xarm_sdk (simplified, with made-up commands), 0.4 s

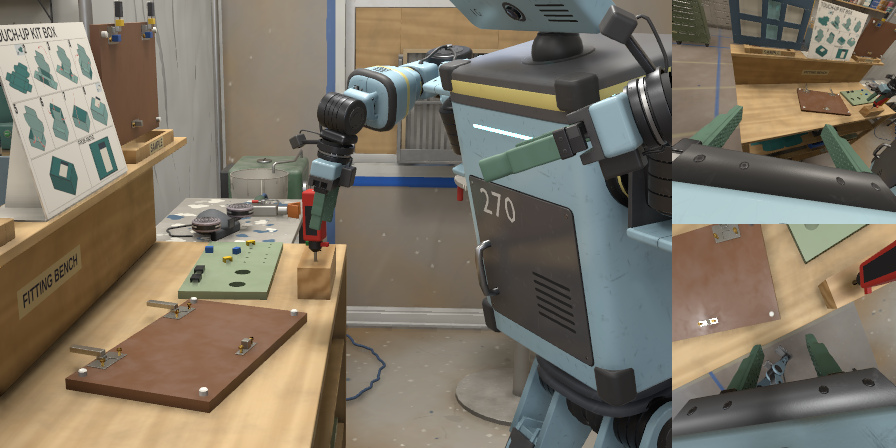R 220 -478 208, 15 -12 -98, -64 -77 -1, 59. L 330 331 461, 61 -69 -39, -76 -66 -1, 110. Base. Camera 790 1025 600, -36 -90 -24, -93 37 0
right.set_servo_cartesian([219.6, -477.6, 208.1, -179.7, -11.1, -39.8])
right.set_gripper_position(457)
left.set_servo_cartesian([329.8, 331.3, 461.5, -178.9, -67.0, -50.1])
left.set_gripper_position(850)
base.move(0.0, 0.0, 0.0)

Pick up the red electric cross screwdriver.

right.set_servo_cartesian([160.4, -562.6, 218.3, -179.8, -12.9, -38.5])
right.set_gripper_position(503)
left.set_servo_cartesian([329.9, 331.5, 461.4, -178.9, -67.0, -50.1])
base.move(-0.1, -0.1, 0.0)
